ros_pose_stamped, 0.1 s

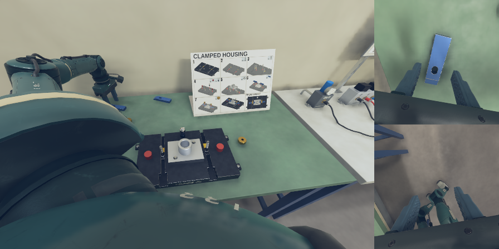R 322 -398 183, 0 1 -100, -63 -78 -1, 61. L 271 756 43, -1 1 -100, -85 -52 0, 54. Base. Head 42 46. Camera 89 54 494, 52 47 -72, 67 -74 0
right_pose: {position: {x: 0.3218, y: -0.3981, z: 0.1834}, orientation: {x: -0.942, y: 0.334, z: 0.001, w: 0.003}}
right_gripper: {position: 0.0612}
left_pose: {position: {x: 0.2707, y: 0.7556, z: 0.0427}, orientation: {x: -0.872, y: 0.489, z: 0.005, w: 0.001}}
left_gripper: {position: 0.0539}
base: {forward: 0.0000, left: 0.0000, turn_left: 0.000}
head: {pan: 0.736, tilt: 0.799}

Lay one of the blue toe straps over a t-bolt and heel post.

left_pose: {position: {x: 0.2740, y: 0.7519, z: 0.0407}, orientation: {x: -0.872, y: 0.489, z: 0.005, w: 0.001}}
